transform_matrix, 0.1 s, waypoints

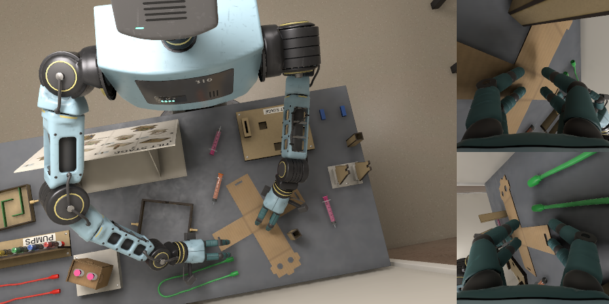R 463 18 819, 5 78 -62, -3 -62 -78, 43, tips 19 -28 131, 19 32 132, -19 34 132, -19 -28 131. L 394 167 808, 53 -36 -77, 63 -44 64, 25, tips 19 21 131, 19 -21 131, -19 -20 131, -19 21 131. Base. Camera 446 44 2101, -21 3 -98, 13 99 0
right matrix: 0.998 -0.034 0.049 0.463 -0.059 -0.622 0.781 0.018 0.004 -0.782 -0.623 0.819; gripper: 0.043; thumb: 0.019 -0.028 0.131; index: 0.019 0.032 0.132; middle: -0.019 0.034 0.132; ring: -0.019 -0.028 0.131
left matrix: 0.567 0.633 0.528 0.394 0.824 -0.441 -0.356 0.167 0.008 0.636 -0.771 0.808; gripper: 0.025; thumb: 0.019 0.021 0.131; index: 0.019 -0.021 0.131; middle: -0.019 -0.020 0.131; ring: -0.019 0.021 0.131
base: 0.000 0.000 0.000

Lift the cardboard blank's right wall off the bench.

right matrix: 0.998 -0.040 0.054 0.456 -0.067 -0.622 0.780 0.025 0.002 -0.782 -0.623 0.856; gripper: 0.041; index: 0.019 0.029 0.132; middle: -0.019 0.028 0.131
left matrix: 0.570 0.631 0.527 0.393 0.822 -0.438 -0.364 0.165 0.002 0.640 -0.768 0.804; gripper: 0.031; thumb: 0.019 0.021 0.132; index: 0.019 -0.025 0.132; middle: -0.019 -0.030 0.133
